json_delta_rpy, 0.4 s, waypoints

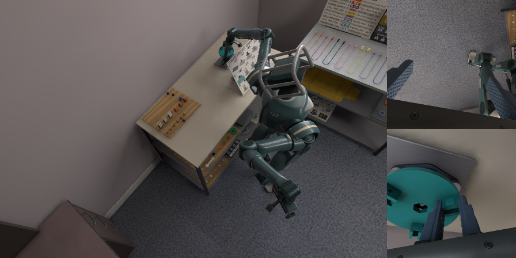R 50 -761 123, 24 -13 -96, 50 87 1, 22. L 314 475 379, 0 0 -100, 0 -100 0, 110. Base. Camera 610 650 1548, -5 -52 -85, -93 34 -15

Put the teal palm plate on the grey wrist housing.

{"right": {"position": {"x": 1.1, "y": 1.1, "z": -10.7}, "rotation": {"roll": -0.1, "pitch": 0.1, "yaw": 0.0}, "grip": 0.11}, "left": {"position": {"x": 0.1, "y": 0.0, "z": -0.2}}, "base": {"forward": 0.2, "left": 0.1, "turn_left": 0.0}}
